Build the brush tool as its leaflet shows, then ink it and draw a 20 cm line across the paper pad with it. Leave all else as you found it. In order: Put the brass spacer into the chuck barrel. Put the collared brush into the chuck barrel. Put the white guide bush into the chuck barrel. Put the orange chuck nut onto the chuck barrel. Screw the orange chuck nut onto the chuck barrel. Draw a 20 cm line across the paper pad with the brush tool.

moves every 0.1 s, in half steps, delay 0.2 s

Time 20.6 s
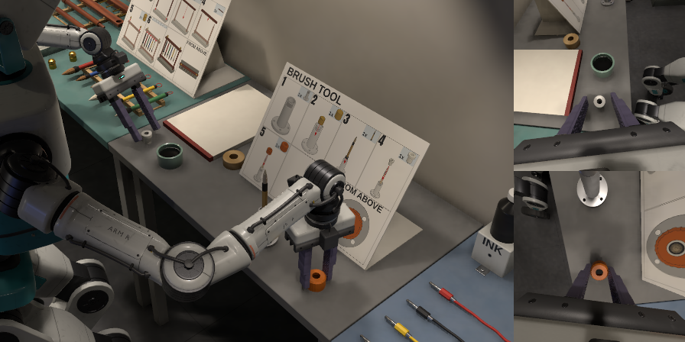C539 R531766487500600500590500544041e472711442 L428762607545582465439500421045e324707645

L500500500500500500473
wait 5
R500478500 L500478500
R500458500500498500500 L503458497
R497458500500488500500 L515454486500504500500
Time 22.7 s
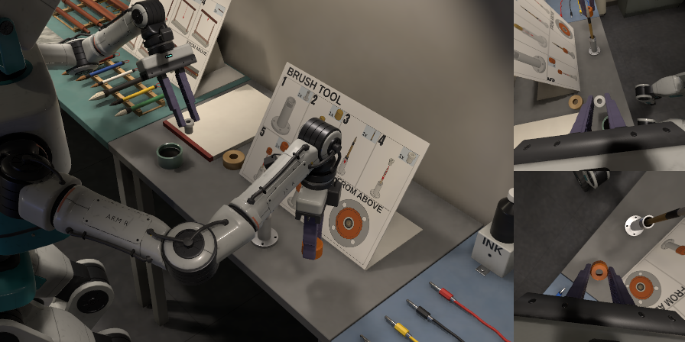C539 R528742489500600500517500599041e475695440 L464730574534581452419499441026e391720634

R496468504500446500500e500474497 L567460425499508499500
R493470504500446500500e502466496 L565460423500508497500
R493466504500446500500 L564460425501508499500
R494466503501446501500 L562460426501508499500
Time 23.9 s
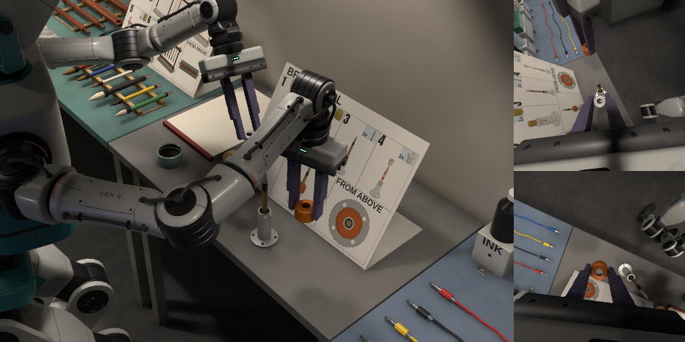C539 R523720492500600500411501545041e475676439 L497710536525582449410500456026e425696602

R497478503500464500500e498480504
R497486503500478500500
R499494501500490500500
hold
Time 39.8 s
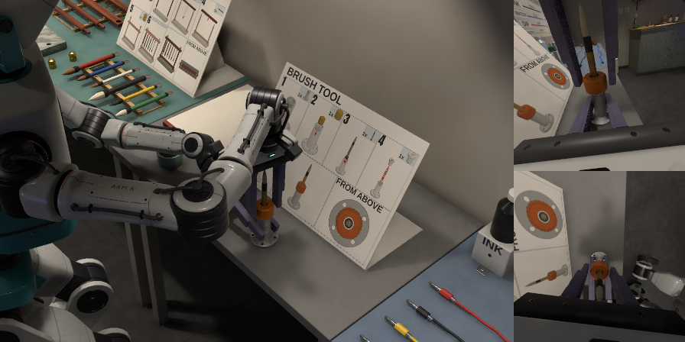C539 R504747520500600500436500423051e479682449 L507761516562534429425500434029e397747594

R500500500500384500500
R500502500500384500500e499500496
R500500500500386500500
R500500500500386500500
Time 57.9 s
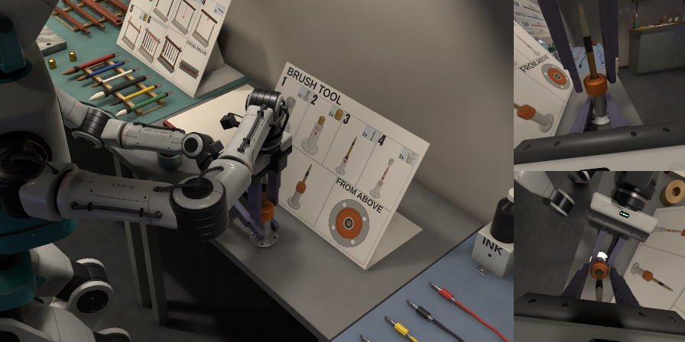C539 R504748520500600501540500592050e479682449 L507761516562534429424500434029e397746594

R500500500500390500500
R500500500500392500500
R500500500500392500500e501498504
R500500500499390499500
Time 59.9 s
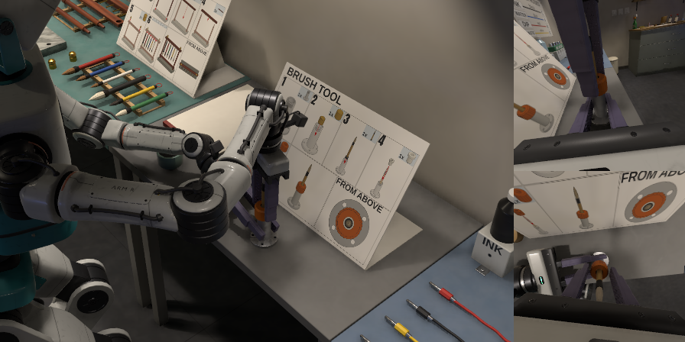C539 R504748520500600500560500420050e479683449 L507761516562534429424500434029e397747594

hold
R501500499500500500500
hold
hold
R500500500500548500500
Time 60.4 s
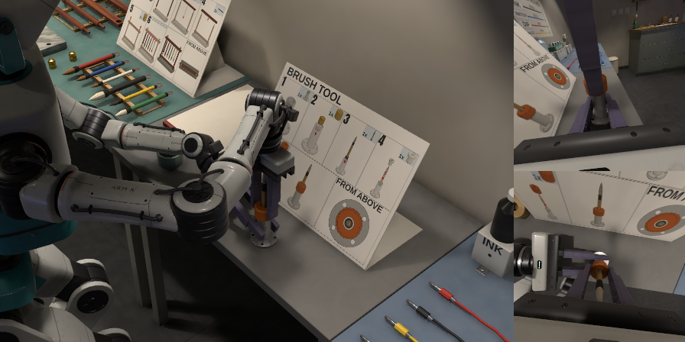C539 R504748520500600500567500426041e479683449 L507761516562534429425500434029e397747594

R500500500500596500500
R500500500500612500500e500498500
R500500500500614500500
R500500500500612500500
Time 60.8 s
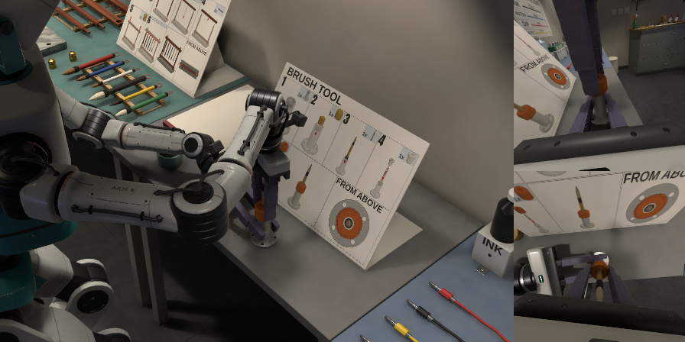C539 R504748520500600500526500404041e479683449 L507761516562534429424500435029e397747594

R500500500500612500500e500496500
R500500500500614500500
R500500500500614500500
R500500500500612500500e501496504
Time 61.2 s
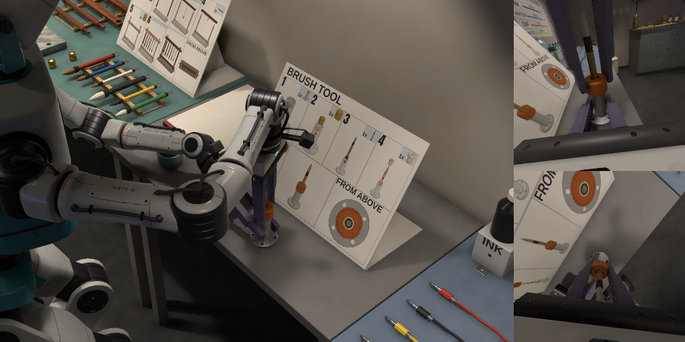C539 R504748520500600500434500425041e479683449 L507761516562534429424500435029e397746594

R500500500500612500500
R500500500500612500500
R501500499500612500500e500498500
R501500499500614500500
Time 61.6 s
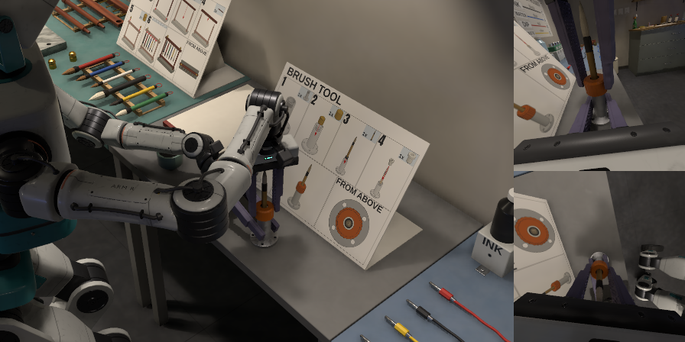C539 R504748520500600500400500490041e479683449 L507761516562534429424500435029e397746594

R500500500500614500500e499494499
R500500500500612500500
R500500500500612500500
R500500500500614500500
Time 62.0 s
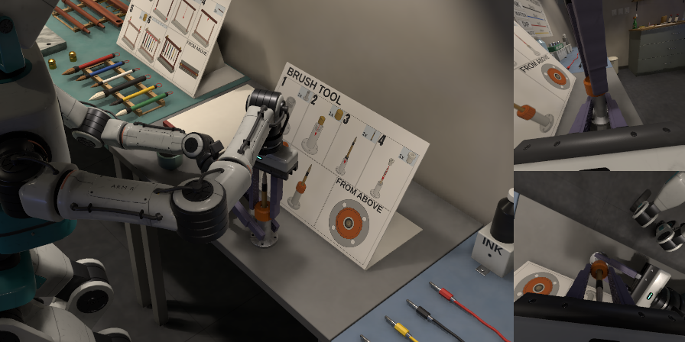C539 R504748520500600501429499570041e479682449 L507761516562534429424500434029e397748594

R500500500500614500500e500494500
R500500500500612500500
R500500500500612500500
R500500500500612500500e501496504
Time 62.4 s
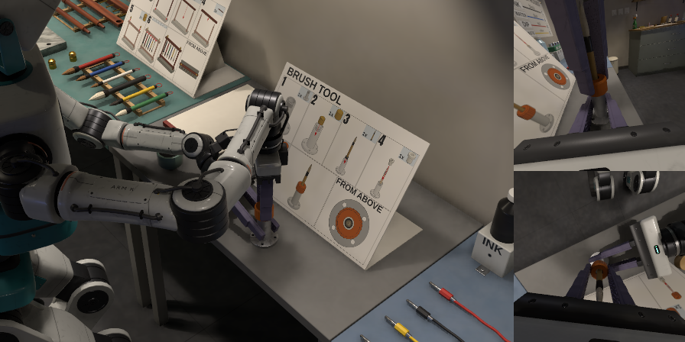C539 R504748520500600501508499600041e479682449 L507761516562534429424500435029e397747594

R500500500500608500500
R500500500500582500500
R500500500500554500500
R501500499500542500500
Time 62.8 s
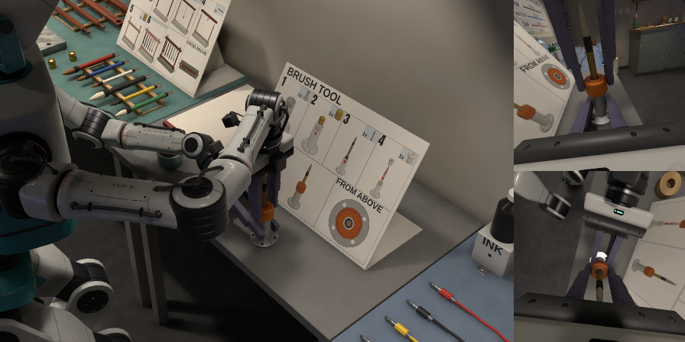C539 R504748520500600500581500559041e479682449 L507761516561534429424500435029e397747594

R501500499500540500500
R501500499500542500500e501494504
R500500500500538500500
R501500501500524500500
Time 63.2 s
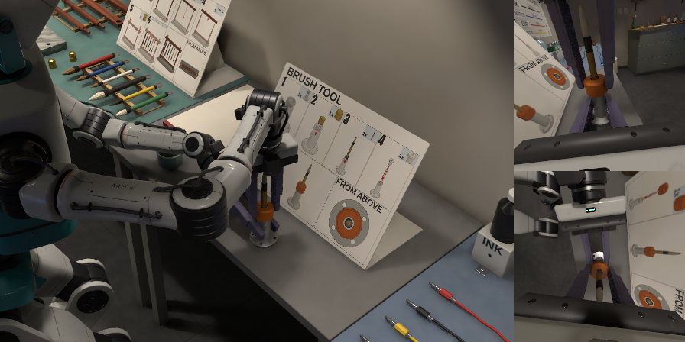C539 R504748520500600500594500535041e479681449 L507761516561534428424500435029e397746594

hold
R501500501
hold
R501500501500504500500
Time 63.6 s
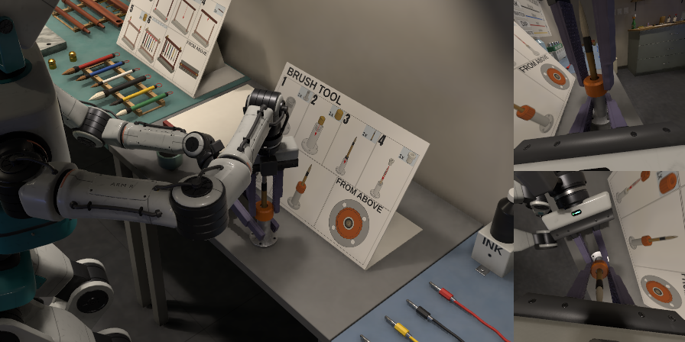C539 R504748520500600500598500522040e479681449 L507761516561534428424500435029e397746594

R501500501500516500500
R501500501500530500500
R501500501500536500500
R503500500500534500500
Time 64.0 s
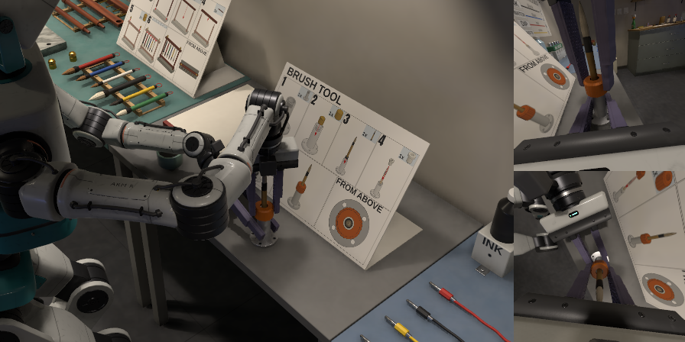C539 R504748520499600500599501512040e479681449 L507761516561534428424500435029e397746594

R501500499501522499500
R501500499501512499500
hold
hold
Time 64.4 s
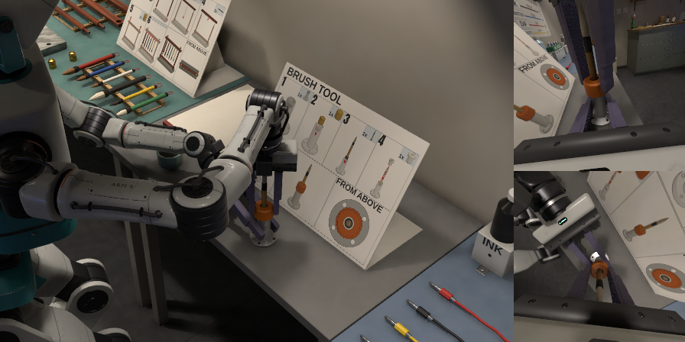C539 R504748520499600501600501497040e479681449 L507761516561534428424500436029e398746594

R503500500499502499515
hold
hold
hold
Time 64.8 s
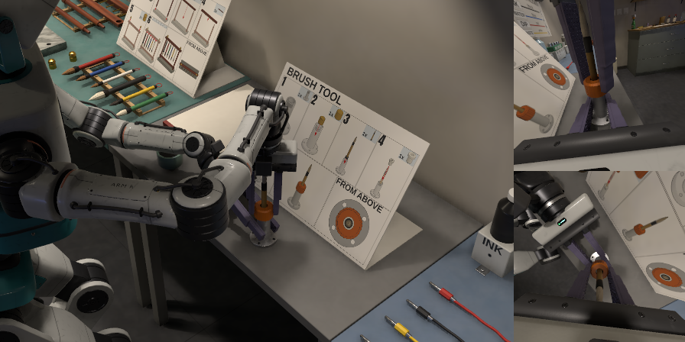C539 R504748520499600500600501497040e479681449 L507761516561534428424500435029e397746594

R500500500500502500500
hold
R500488500500500500515
R500468500
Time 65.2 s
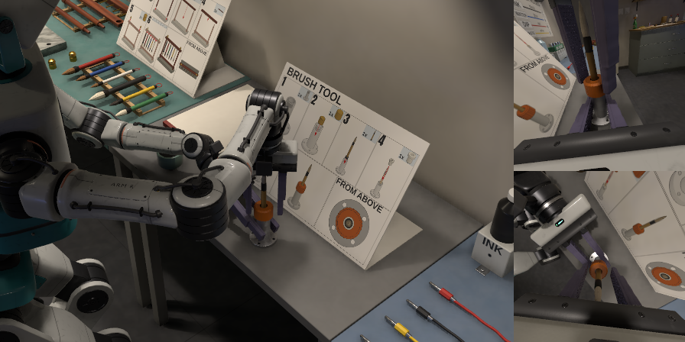C539 R504748520500600500600500496055e479681449 L507761516562534429425500434029e397747594

R500440500e498470504
R499416501e496456504
R497402500
R499396499
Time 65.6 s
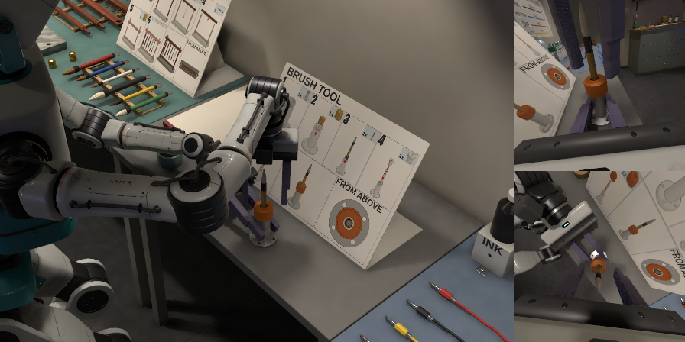C539 R504736520500600500600500496070e478675450 L507761516562534429424500434029e397747594

R500398497510498502500 L500488500
R500402494527492503500 L500466500
R500404489544486503500 L495444507506502492500
R499406487561482504500 L488438519519506480500
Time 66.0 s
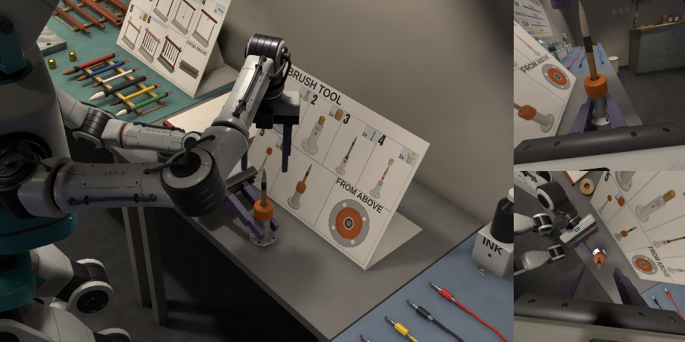C539 R504713520499599510600501499070e476668447 L507758516562534429425500434029e398746594

R498412486564480504500e465524409 L477446534533510465500
R498420486561482504500e469524428 L470460547546514452500
R499432490549486503500e477524451 L464470555550516445500
R499454493532490503500e484518471 L465472557553518443500
